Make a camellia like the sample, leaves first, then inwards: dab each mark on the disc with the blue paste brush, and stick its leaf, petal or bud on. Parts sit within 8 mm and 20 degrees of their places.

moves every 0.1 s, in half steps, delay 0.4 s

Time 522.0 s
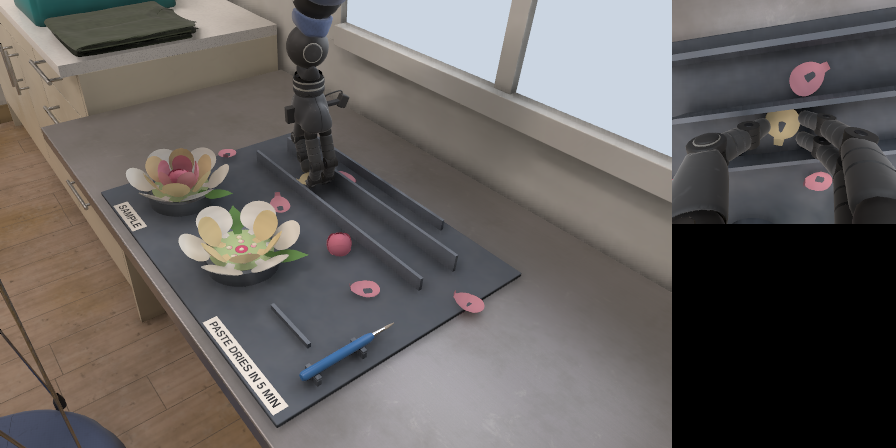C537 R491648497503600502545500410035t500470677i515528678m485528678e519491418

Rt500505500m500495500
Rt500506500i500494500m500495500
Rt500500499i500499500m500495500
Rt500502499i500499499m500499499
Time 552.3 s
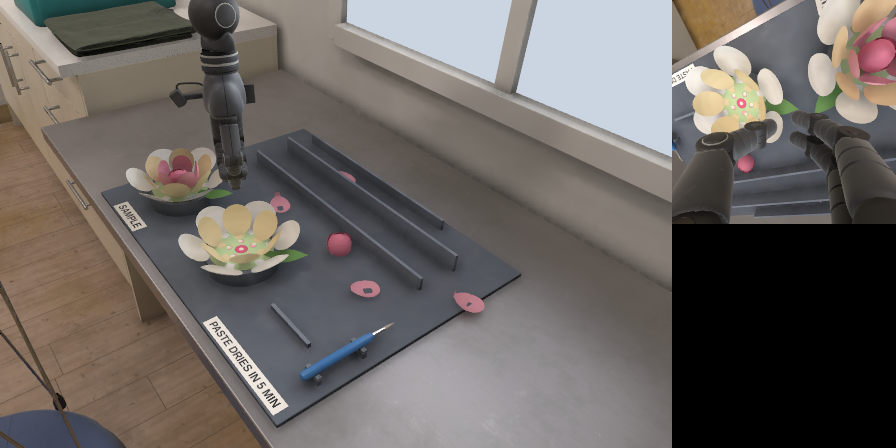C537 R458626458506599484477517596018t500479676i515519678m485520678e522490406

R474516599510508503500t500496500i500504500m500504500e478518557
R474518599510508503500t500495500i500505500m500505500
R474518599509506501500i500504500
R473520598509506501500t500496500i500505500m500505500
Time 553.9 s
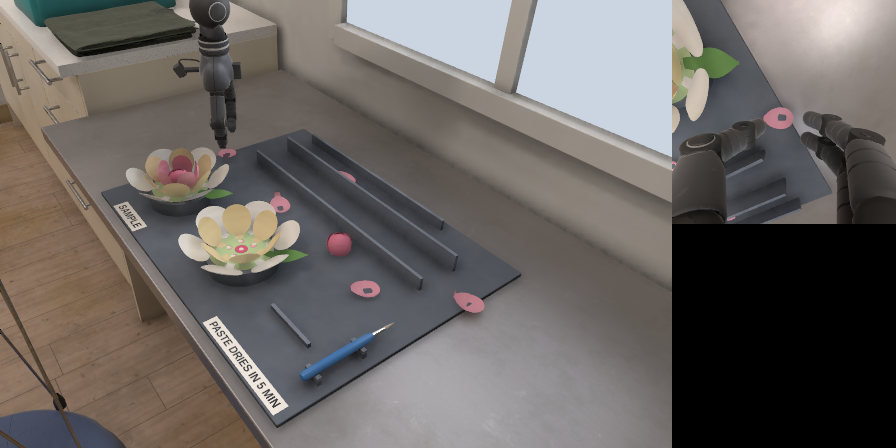C537 R442640523500600500492500600047t500465677i515534678m485534678e502503450

R502508499498502501500
R506516500
R506522498
R501522497
R498518496
R496514495
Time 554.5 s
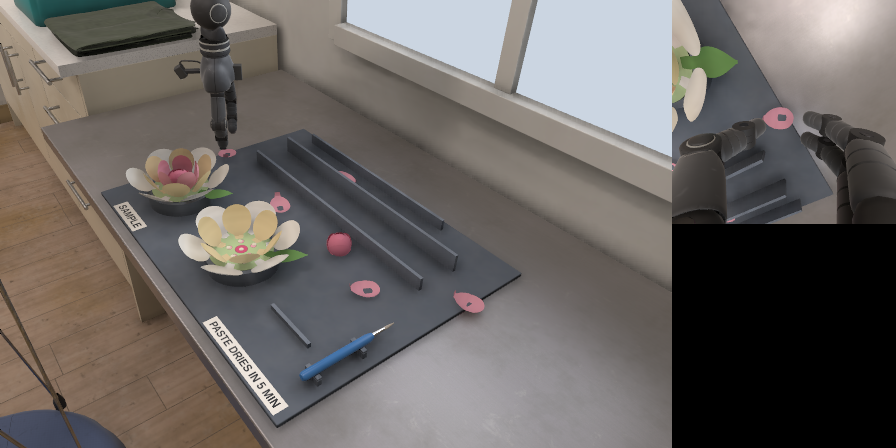C537 R442641523500600500492500600047t500465677i515534678m485534678e502504450

R497512493
R497510493
R499506492
R499504492t500502500i500498500m500497500
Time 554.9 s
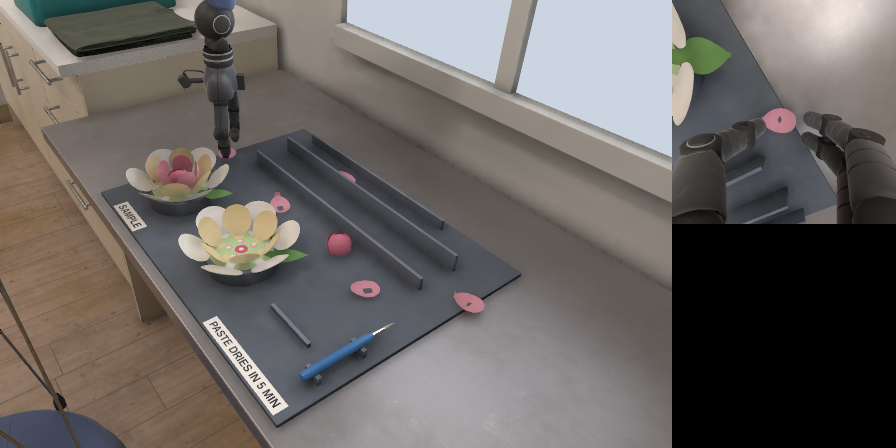C537 R443646523500600499492501600047t500465677i515534678m485534678e502507449

R499500492t500503500m500498500
R498498490t500503500i500497500m500497500
R498496490t500504500i500495500m500496500
R498498490i500498500m500498500
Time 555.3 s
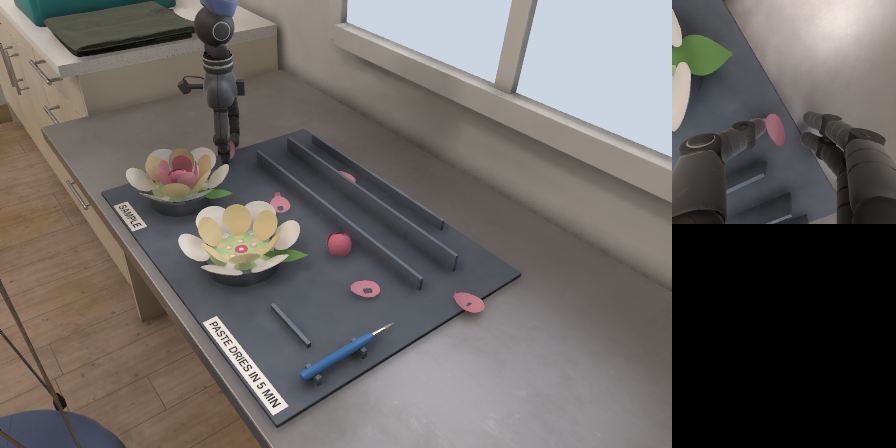C537 R443649521500600499492501600047t500465677i515534678m485534678e502509448

R497498493t500503500i500498500m500497500e503498497
R497496493t500505500i500495500m500495500e503498497
R498488496t500505500e505492496
R498484496t500505500m500495500e505492496
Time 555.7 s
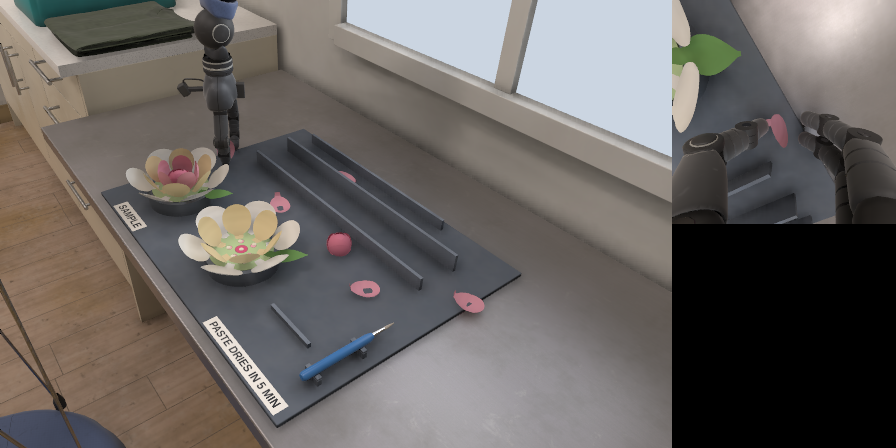C537 R443649519500600500492500600039t500469677i515530678m485530678e502509447

R498482496t500505500i500495500m500495500e505492496
R498484494t500505500e505494496
R498482494t500505500i500495500m500495500e506492493
R498484494t500505500i500495500m500495500e506494493
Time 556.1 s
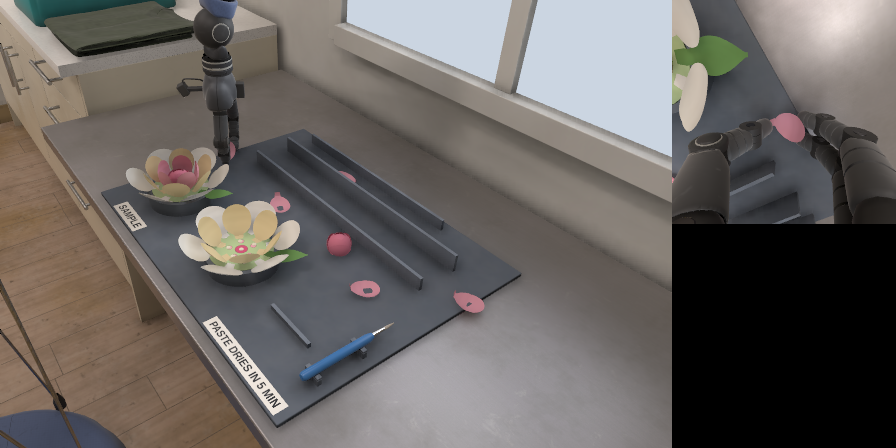C537 R443648518500600500492500600029t500474676i515526678m485526678e503508446

R498484496t500505500i500495500e505492496
R497486497t500505500i500495500m500495500
R497488499t500505500i500495500m500495500
R497492499t500505500i500495500m500495500
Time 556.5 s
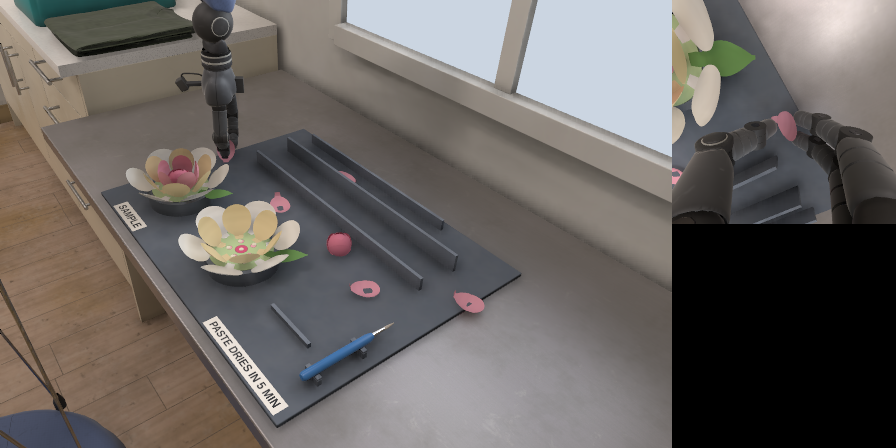C537 R443645517500600500492500600018t500480676i515521678m485520678e504506445

Rt500505500i500495500m500495500
Rt500505500i500495500m500495500
Ri500495500m500495500
Rt500499500i500498500m500498500
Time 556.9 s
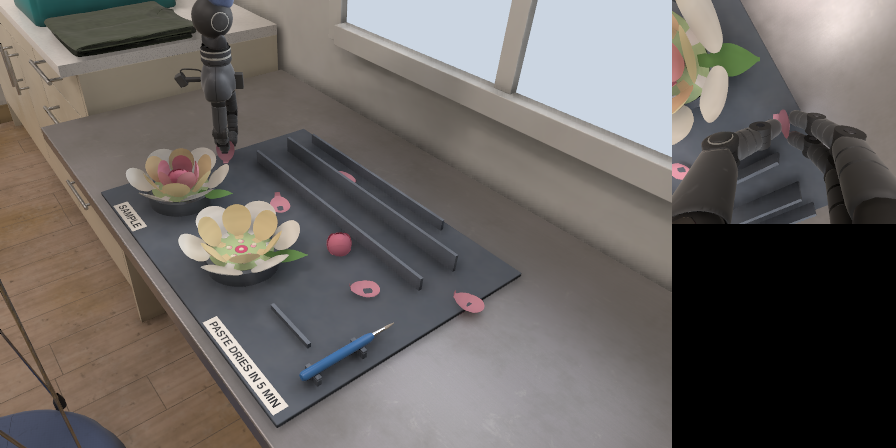C537 R443643516500600500492500600006t500486676i515515678m485515678e505504445

Rt500502499i500498499m500499499
Ri500499499
Rt500504499i500498499m500498499
R497496499
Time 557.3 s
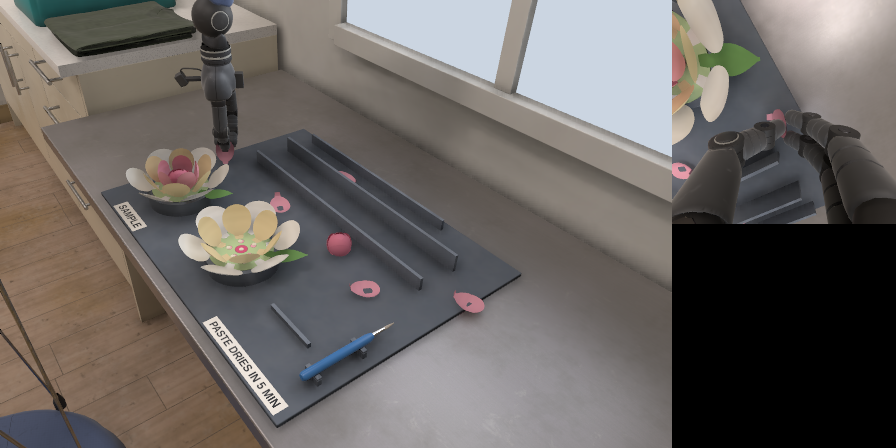C537 R443642516500600500492500600000t500491677i515510678m485510678e505504445

R497492499
R498488501
R498484501
R497478499
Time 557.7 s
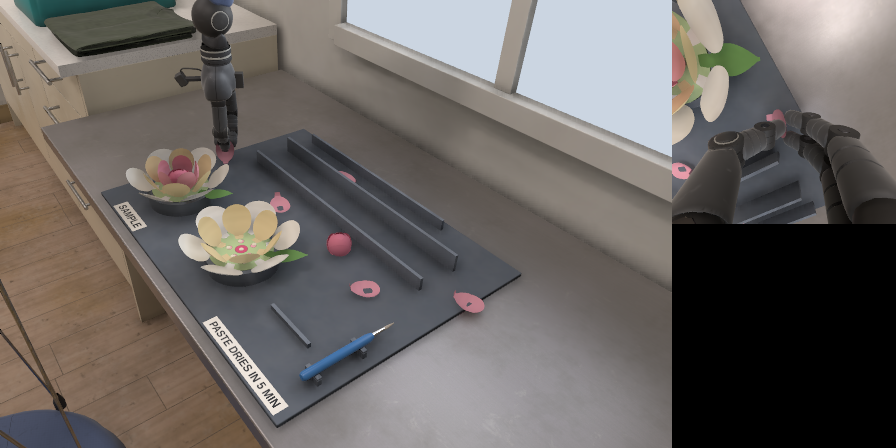C537 R443642516500600500492500600000t500491676i515509678m485510678e505504445

R497472499
R496466500
R496464500
R497474499
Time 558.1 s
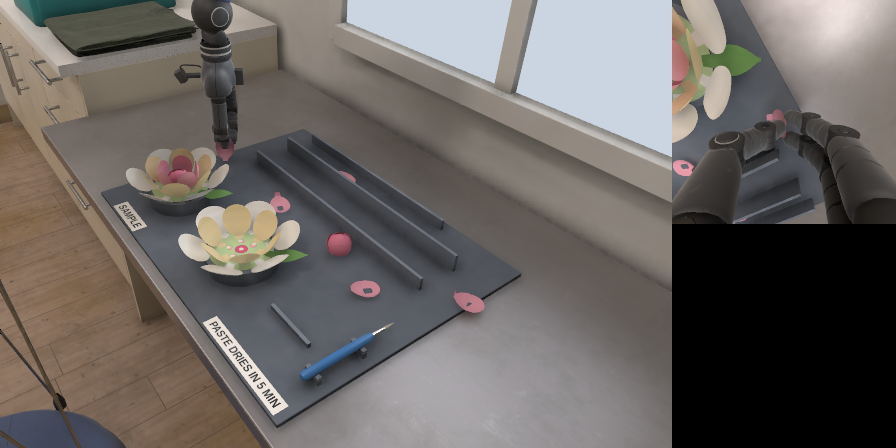C537 R443641517500600500492500600000t500491676i515509678m485510678e505503445

hold
hold
hold
R500478483500488500500
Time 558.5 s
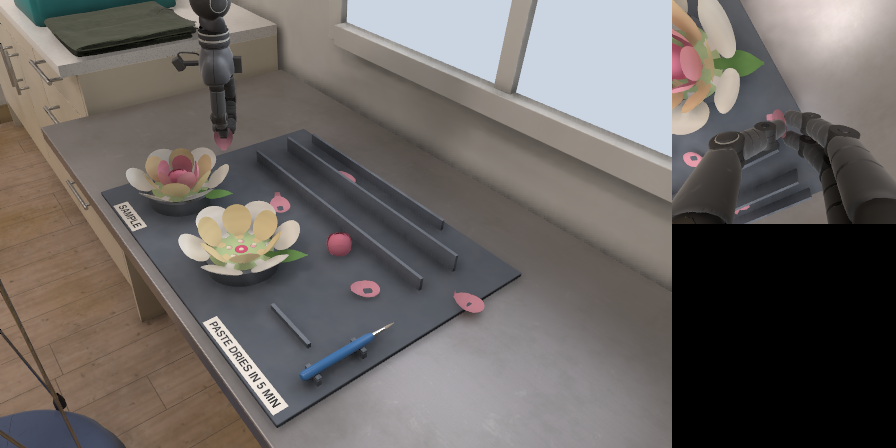C537 R443634517500600500492500600000t500491676i515509678m485510678e506500444

R505456464498472501500e523464471
R510450435497450503500e532454452
R512456413495432504500e536454440
R516466403496426506500e536460429
R516474403496424506500e531466429
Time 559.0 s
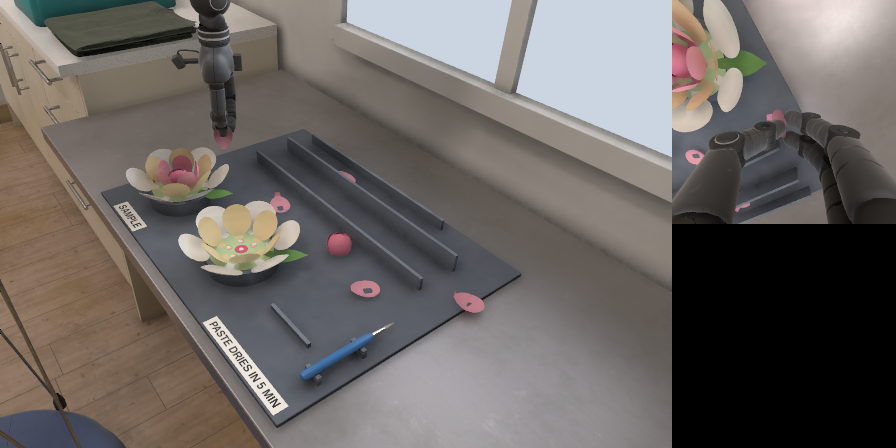C537 R443633516500600500492500600000t500491676i515509678m485510678e507499443

R514480408496426506500e529474428
R512484409496428506500e525478429
R513488410498430505500e523480428
R515490410499430507500e520484423
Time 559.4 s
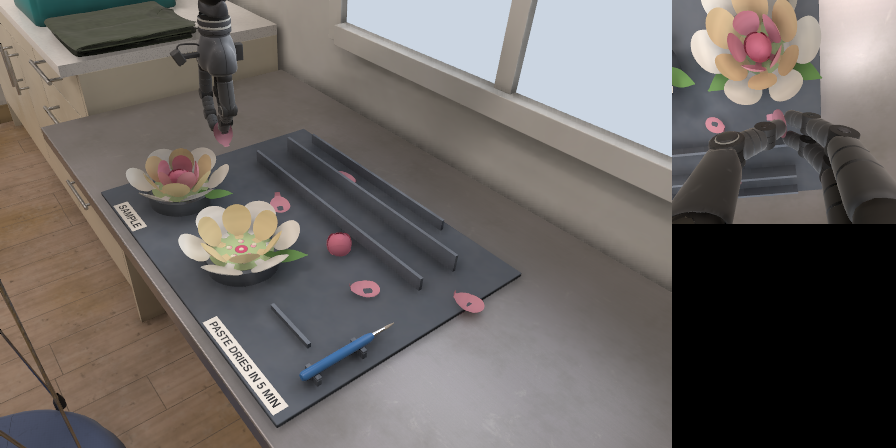C537 R447623499498600497448501585000t500491676i515509678m485510678e515489431

R513494410497430508500e518484428
R514496412499432507500e515484427
R514496417499434509500
R512498417499434509500
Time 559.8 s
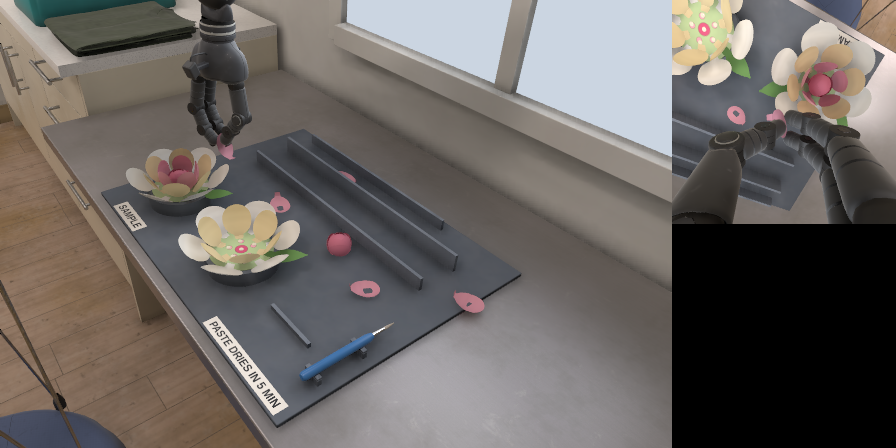C537 R450620479495600494411499546000t500491676i515509678m485510678e520484416

R512502417499434509500
R512504417499436509500
R512508417499438509500
R511510420502438510500e498518410
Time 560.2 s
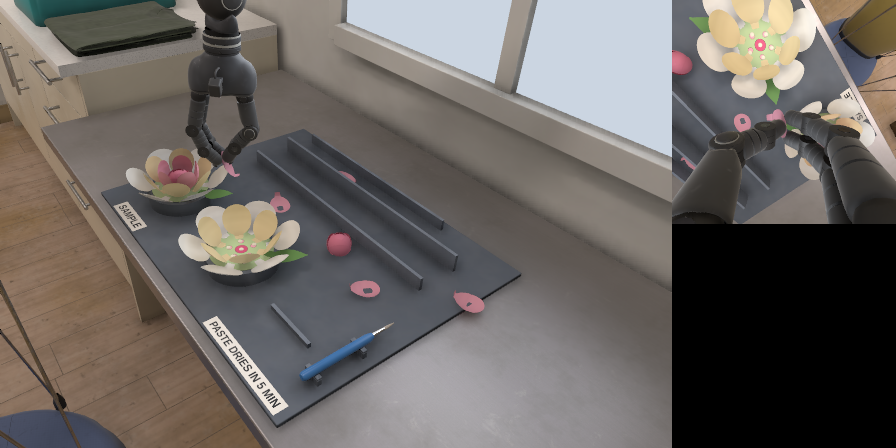C537 R454619463493599492400494504000t500491676i515509678m485510678e524480400

R512514424502440510500e498518406
R513518426502442510500e495510420
R510524433501448508500
R508530445501456508500e493518445
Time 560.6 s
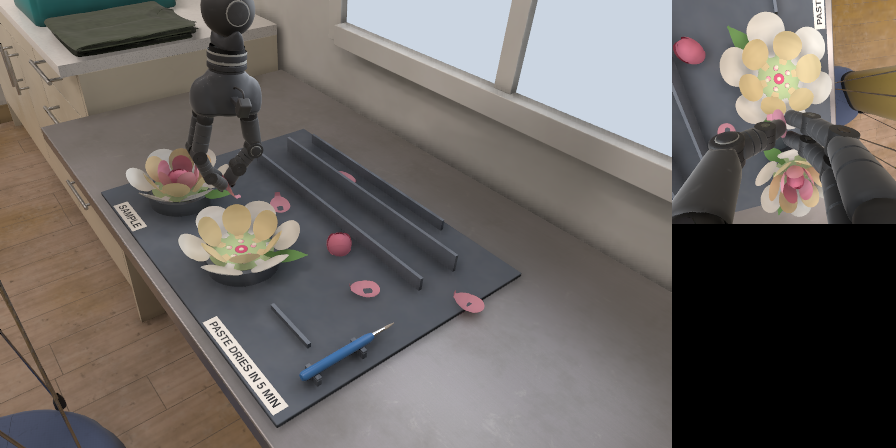C537 R457620443491599487413486453000t500491676i515509678m485510678e525480384

R504534462502470506500e491528452
R504532477502482504500e493524468
R500520489e497514486
R497508497
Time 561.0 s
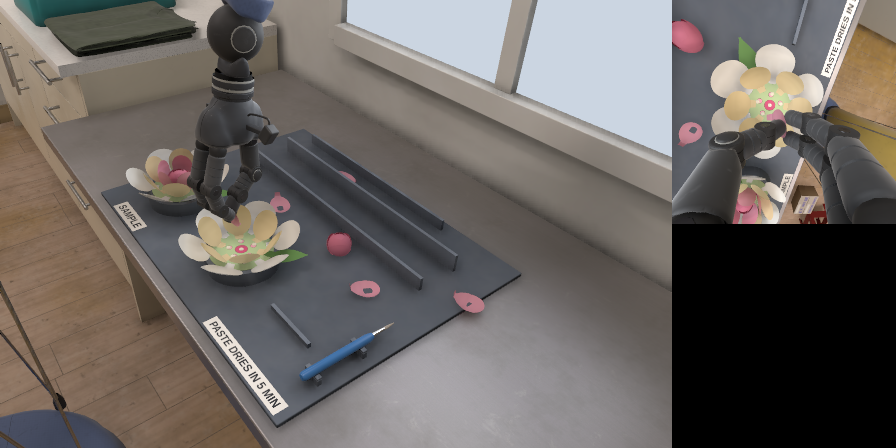C537 R460625427489598485441481422000t500491676i515509678m485510678e525483369

hold
hold
hold
R494504500
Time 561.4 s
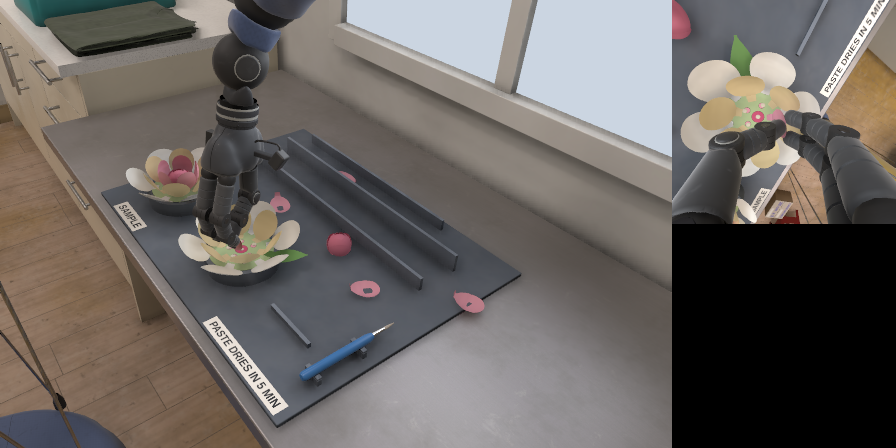C537 R461632422488598484455480413000t500491676i515509678m485510678e524487363

R487512501i500499500
R490514502500502500500
R494510502m500499500
R498504501t500502499
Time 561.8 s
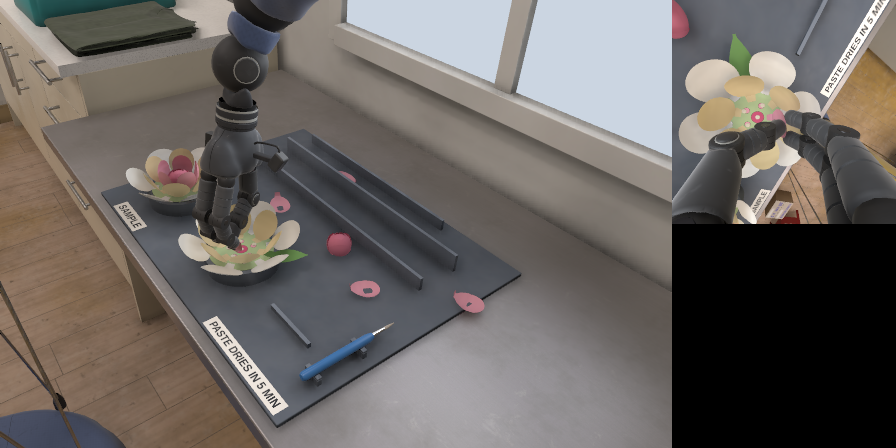C537 R461632422488598484454480413000t500491676i515509678m485510678e524488363

R497500499
hold
hold
hold
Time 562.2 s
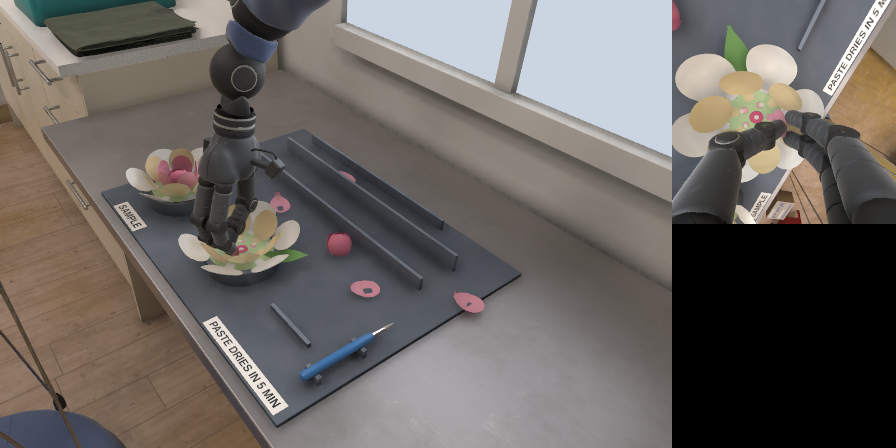C537 R460635422488598484454480414000t500491676i515510678m485510678e524490365

R498500501
hold
hold
hold
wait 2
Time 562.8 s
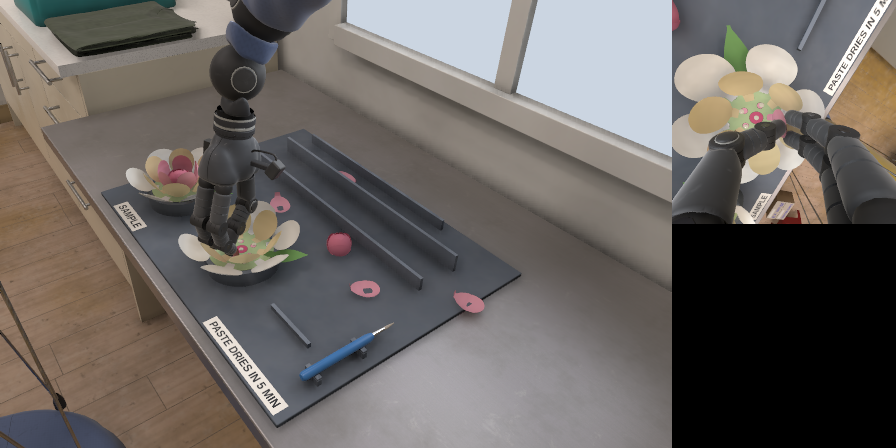C537 R460635422488598484454480414000t500492676i515510678m485510678e524490365

R497496499
hold
Rt500501499
Rt500501500i500499500m500499500
Rt500499500i500501500m500501500
Rt500498500i500503500m500503500
Rt500496500i500504500m500504500
Rt500496500i500504500m500504500
Rt500496500i500502500m500502500
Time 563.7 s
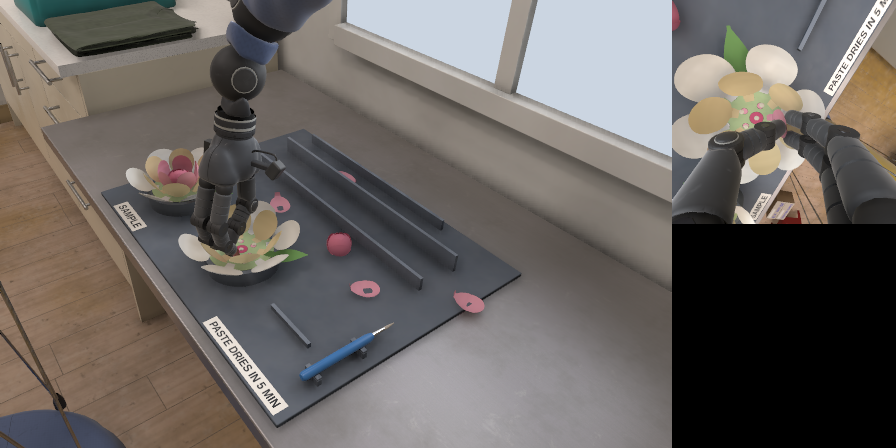C537 R460635422488598484454480414000t500491676i515510678m485510678e524490365

Rt500497500
hold
hold
R496492500t500497500i500502500m500502500
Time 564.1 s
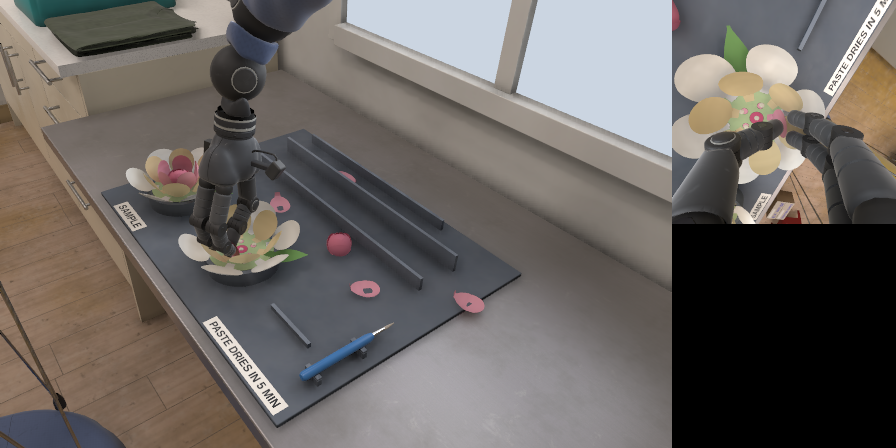C537 R460635422488598484454480414004t500487676i515514678m485514678e524490365

R494484500t500497500i500503500m500503500
R494478500t500497500
R494472500
R492462501
R491456506500496500500t500497500i500503500m500503500
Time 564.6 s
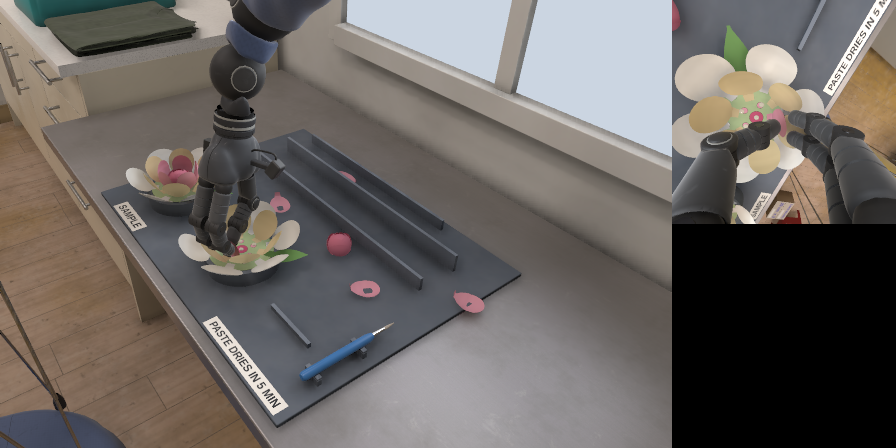C537 R460635422488598484454480414009t500484676i515515678m485515678e524490364

R504462531504484500500
R518472560509468501500t500496500i500504500m500504500e505482528
R530488585511456500500t500495500i500505500m500505500
R536498600514448497500
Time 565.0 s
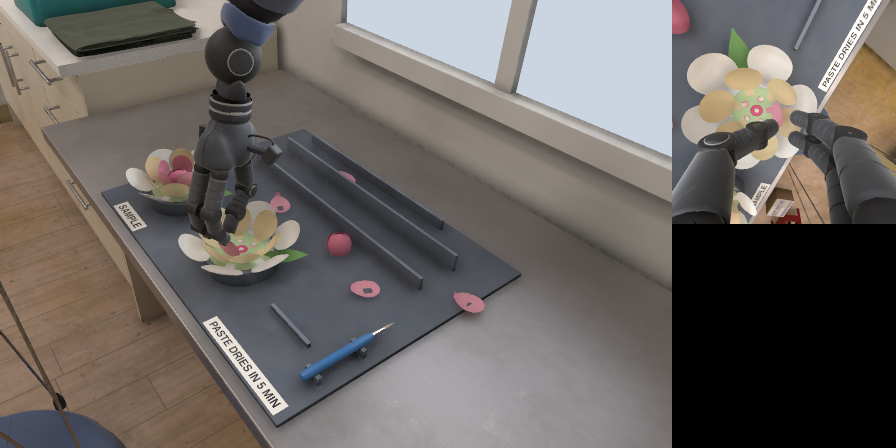C537 R459628422488598484454480413013t500481676i515517678m485517678e524488363

R540508603514444497500t500494500i500507500m500507500
R539514601514444497500t500497500i500504500m500503500e503500559
R538522599515446494500t500492500i500508500m500508500e500502563
R535530596514448492500t500497500i500503500m500503500
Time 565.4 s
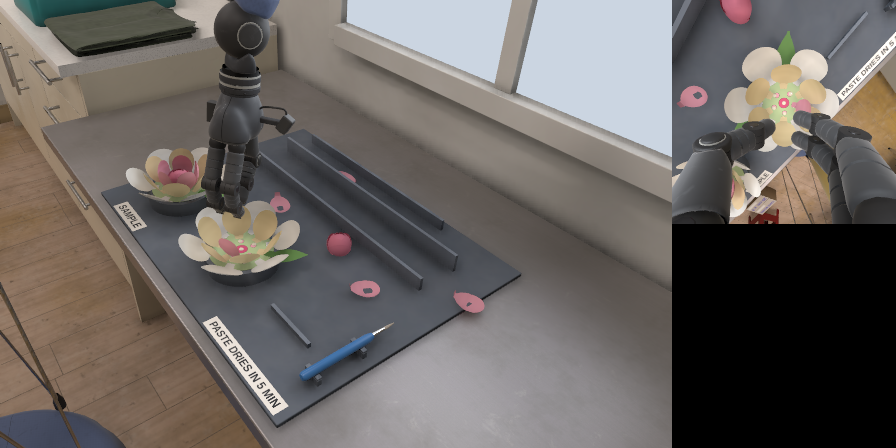C537 R464624436491599488477486404023t500476677i515522678m485522678e525484369

R531540580510456494500t500493500i500507500m500507500
R524546564509466494500
R514544540507478495500
R505536517505488496500t500498500m500502500
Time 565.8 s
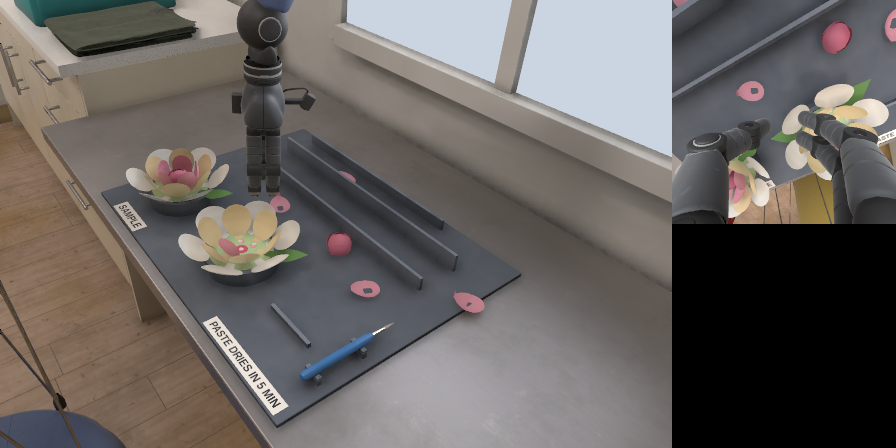C537 R472628458497600495517496402036t500470677i515529678m485529678e525485384

R502520504504496498500
R497508499
hold
hold
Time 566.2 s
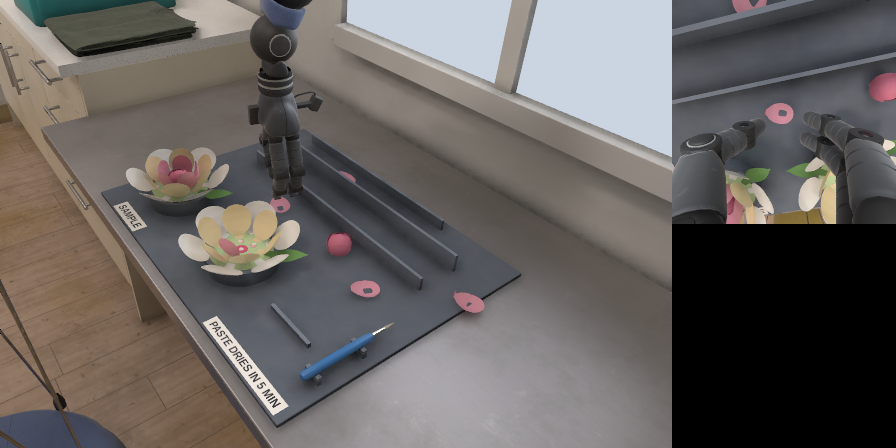C537 R477637470500600499538499408046t500465677i515534679m485533678e524489395

R497498499
hold
hold
hold
R501506497
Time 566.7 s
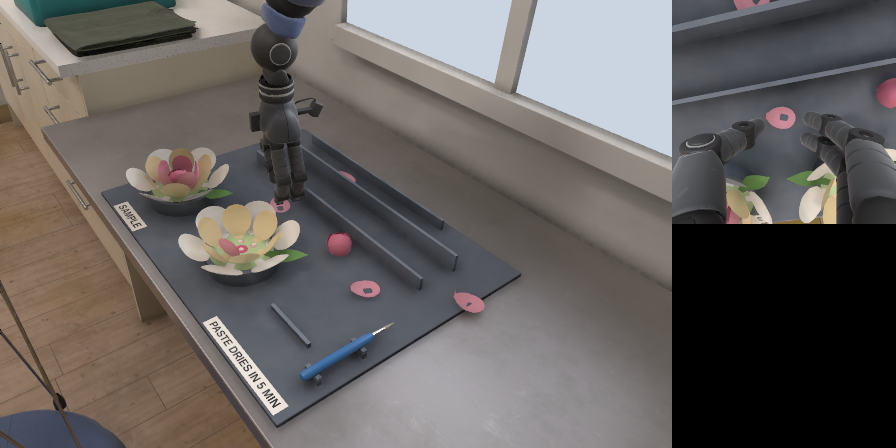C537 R477640471500600501540500408048t500464677i515534679m485534679e523491395

R503514497498498501500
R501520497
R497520499e496510512
R496520502
R496514506
R496510506
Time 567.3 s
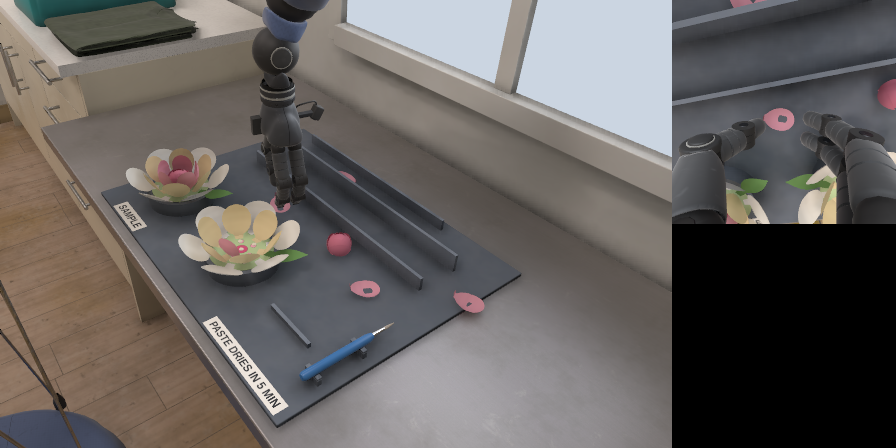C537 R478642470500600500540500408048t500464677i515534679m485534679e523492395

R495508504
R493506505
R492504507t500503500i500497500m500497500
R493500509t500503499i500497499m500497499
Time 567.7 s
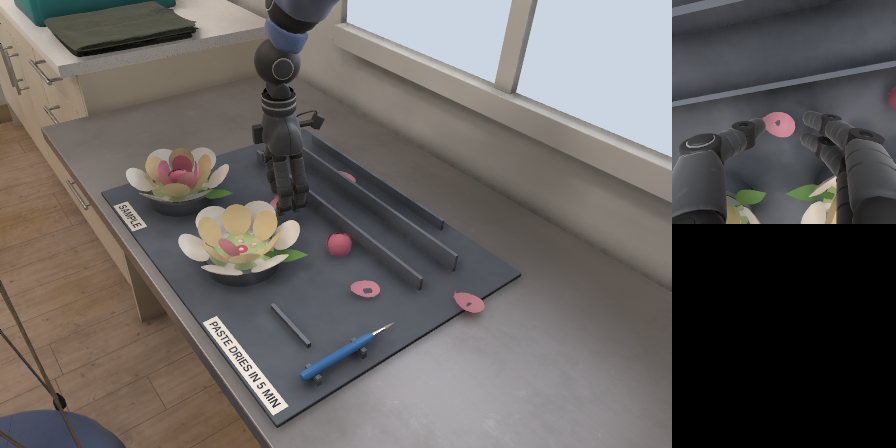C537 R478647471500600500541500409048t500464677i515534679m485534678e523494398

R495498509t500503500i500496500m500496500
R495498509t500501500i500498500m500498500
R494498507t500502500i500498500m500498500
R494496507t500503499i500497499m500497499
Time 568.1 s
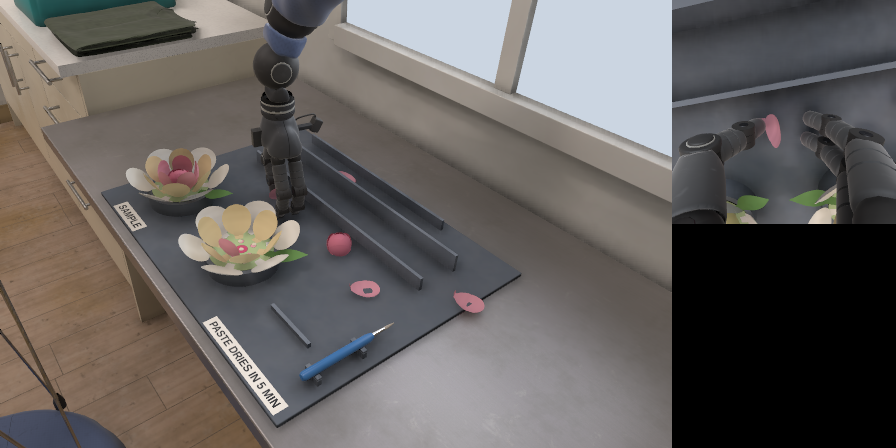C537 R477649472500600500541500409047t500464677i515534679m485534678e522496400

R494496507
R495490504t500502500
R496484502
R498480501t500505501i500494501m500494501
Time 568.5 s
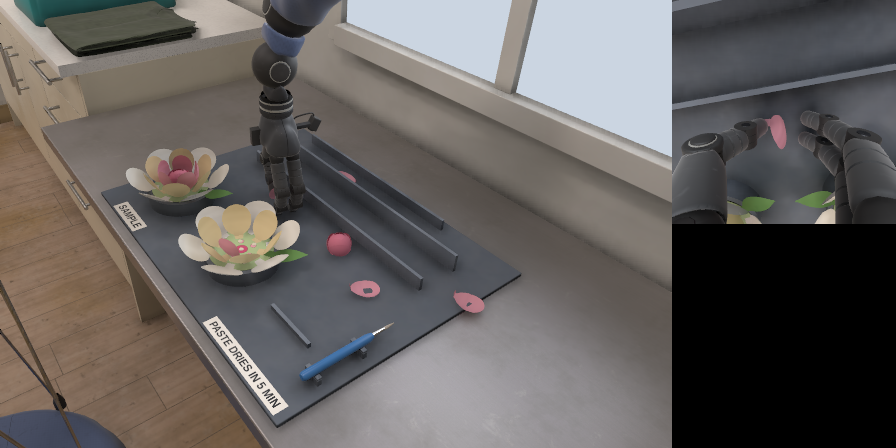C537 R476649474500600500541500409041t500467676i515531678m485531678e522496401

R496482502t500510501i500489501m500490501
R495482504t500511500i500489500m500489500
R495484504t500503499i500498499m500497499
R495484504t500503500i500497500m500497500
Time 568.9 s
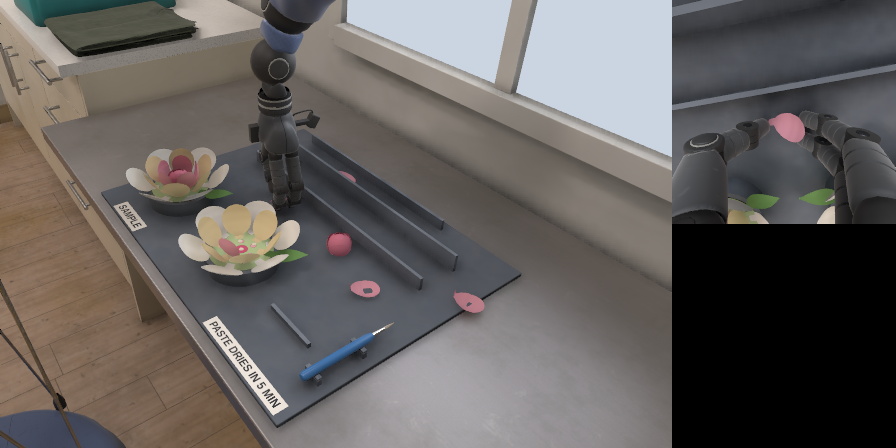C537 R476648475500600500541500409036t500470676i515529677m485528677e522495402

R496486502t500501500i500499500m500499500
R498488501t500503500i500497500m500497500
R497492499t500505500i500495500m500495500
R497494499
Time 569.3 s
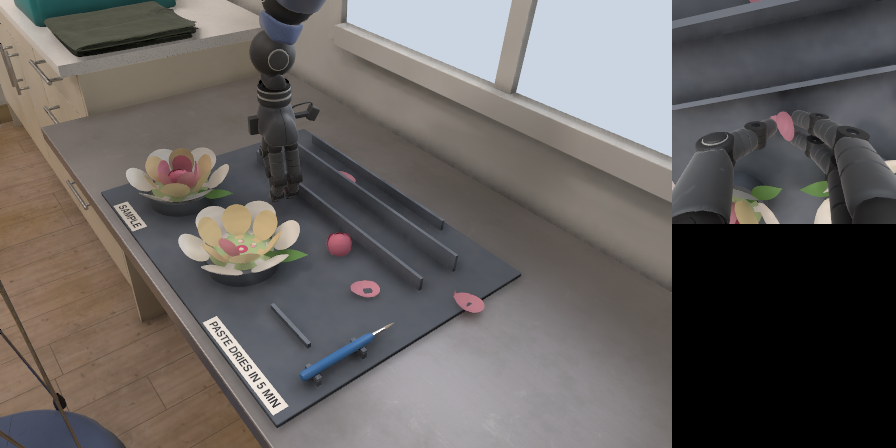C537 R475644476500600500541500409016t500480676i515519678m485519678e522494402

Rt500504500i500495500m500496500
Rt500504500i500495500m500495500
Rt500504500i500495500m500495500
Rt500504500i500495500m500495500
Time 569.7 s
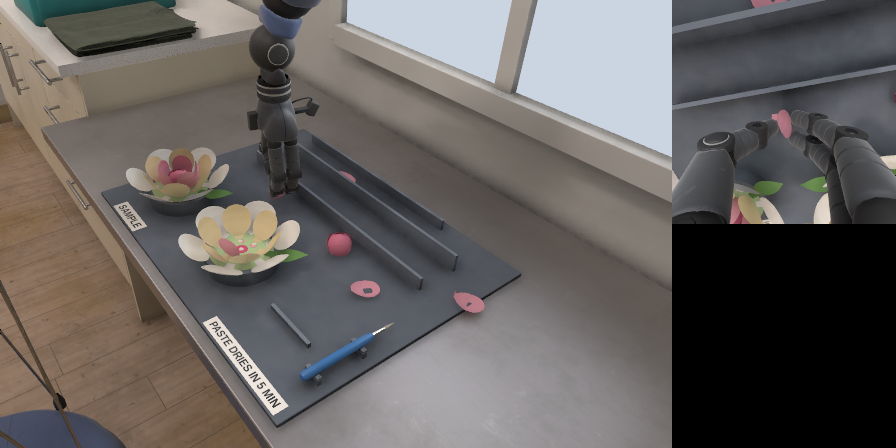C537 R475642476500600500541500409012t500482676i515517678m485517678e522493402

Rt500504500i500496500m500496500
Rt500502499i500498499m500498499
R497494499t500502499i500498499m500498499
R497492499t500503499i500497499m500497499
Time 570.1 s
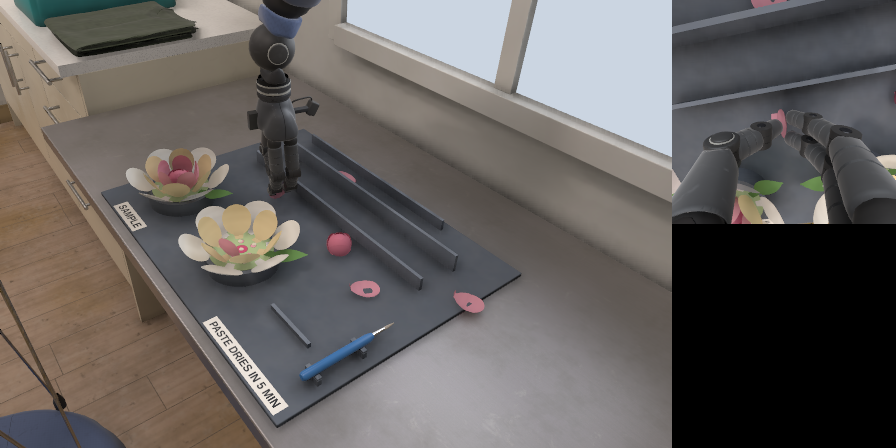C537 R475642476500600500541500409001t500487676i515511678m485511678e522493402

R498488501
R496484502
R496478500
R497472499e503482497
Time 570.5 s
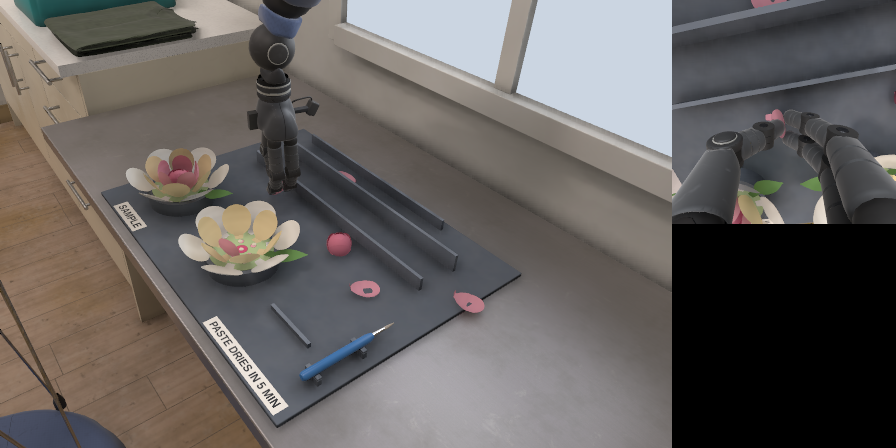C537 R475642476500600500541500409000t500490676i515508678m485508678e522493401

R497466499
R496464500
R497476499
R497488499
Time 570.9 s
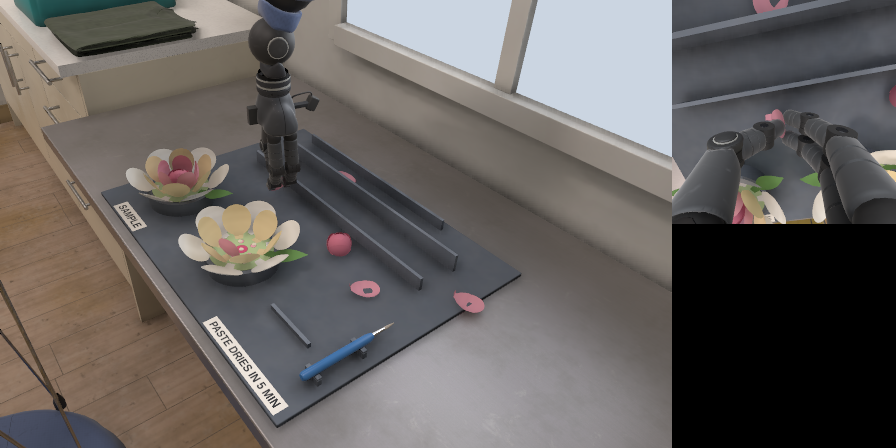C537 R475639476500600500541500409000t500490677i515508678m485508678e523491401

hold
hold
R494476481497498499500
R493456457497494497500
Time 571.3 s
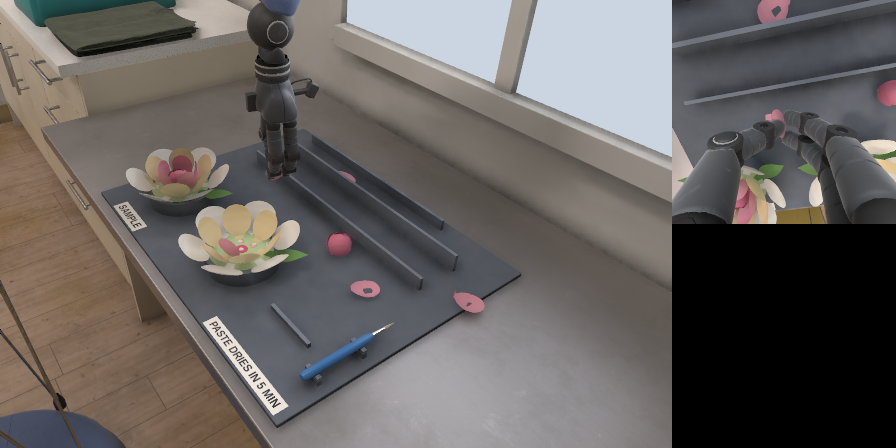C537 R475633476500600500541500409000t500490677i515508678m485508678e523488400

R491450424493486494500
R488458397489482494500
R487468384486480493500e505482444
R487480382486478493500e504484446
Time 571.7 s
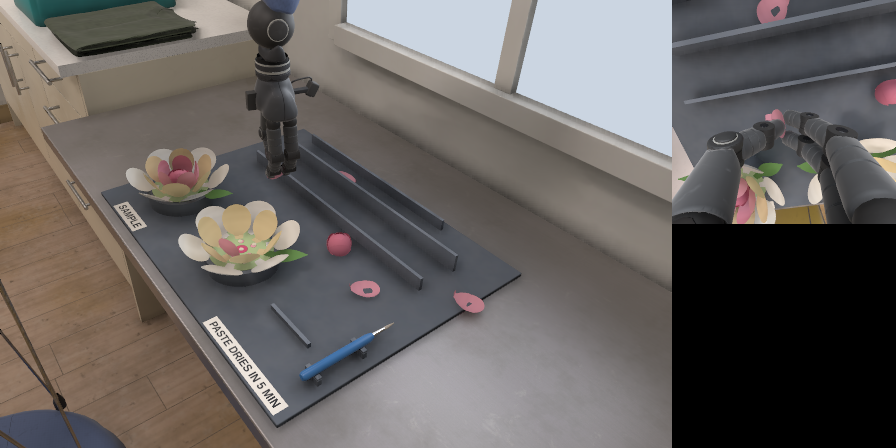C537 R475633476500600500541500409000t500490677i515508678m485508678e523487399

R486494381487478495500e500492446
R487506382485480495500
R487518395487482495500
R489530416490484496500
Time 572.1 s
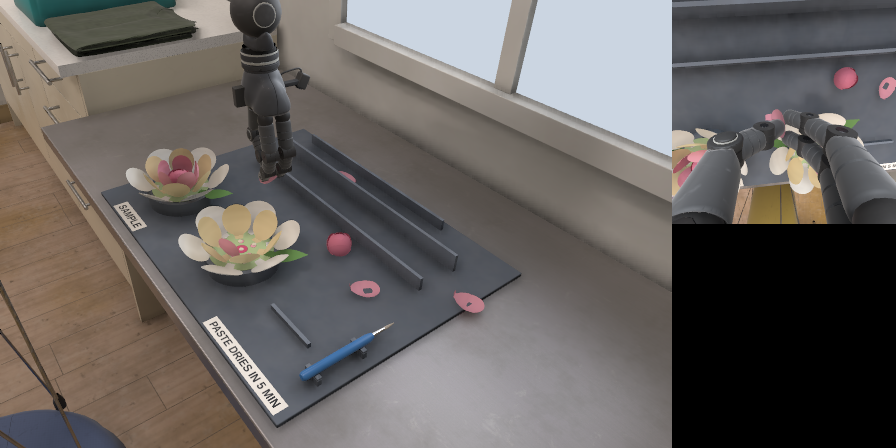C537 R474623455505600494551492415000t500490677i515508678m485508678e525482387

R493536445492490497500
R494534470e495528489
R495522489497498499500e497524488
R497510497e499518481
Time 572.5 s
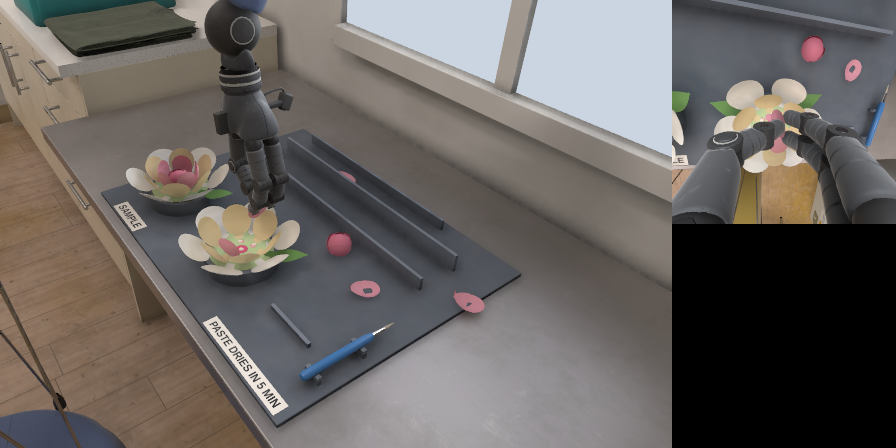C537 R472624431510599486563483424000t500490677i515508678m485508678e525482376

Re498512484
hold
hold
hold
